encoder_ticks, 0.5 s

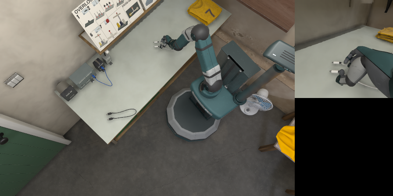R joints 94 36 126 -28 59, 62 -537 53, 49 -38 -78, -73 -68 -12, 14, tips 17 26 106, 18 68 108, 6 44 74. Torso joints 612. Base. Camera 673 191 1583, -16 -26 -95, -82 58 -2
3115,2457,3487,1731,2714,14,17,26,106,18,68,108,6,44,74,612,0,0,2048

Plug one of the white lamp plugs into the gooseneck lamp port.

3134,2484,3500,1657,2597,15,17,26,106,17,68,108,6,44,74,612,0,0,2048
